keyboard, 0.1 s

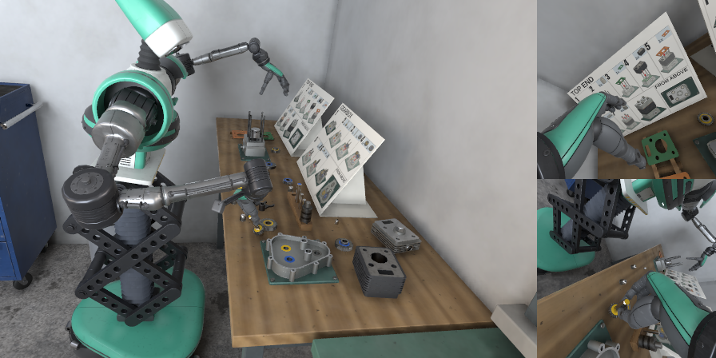R 8 513 820, 34 91 22, -53 -1 85, 2, tips 15 35 124, 16 59 126, 7 45 63, -10 43 56, -22 42 51. L 58 349 1646, 0 100 -1, -97 0 -25, 96, tips 15 12 123, 21 -106 124, 4 -106 125, -13 -107 122, -28 -104 102. Base. Camera 574, 4 43 90, 100 -10 0

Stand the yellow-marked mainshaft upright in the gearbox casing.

R> d3 r2 w2 k1 j2 x2 thumb 0 1 -1 index 0 -1 -1
